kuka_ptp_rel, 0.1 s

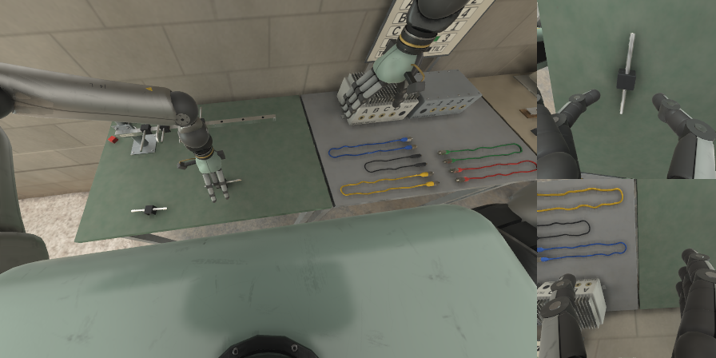R joints -30 131 35 113 -72 30 51, 473 -348 347, 0 1 -100, 0 100 1, 126, tips 0 -75 145, 23 74 147, 0 74 147, -23 74 147. L joints 98 29 -122 111 -61 -1 -4, 451 141 93, -3 -1 -100, 99 13 -3, 66, tips 0 42 145, 23 -102 130, 0 -41 146, -23 -102 129. Torso joints 848. Base. Camera 116 -10 703, 43 -6 -90, -14 -99 0

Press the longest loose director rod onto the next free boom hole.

L: PTP_REL {A1 -0.05, A2 0.02, A3 -0.06, A4 0.08, A5 0.08, A6 -0.09, A7 -0.37}
L: GRIP(66.2)
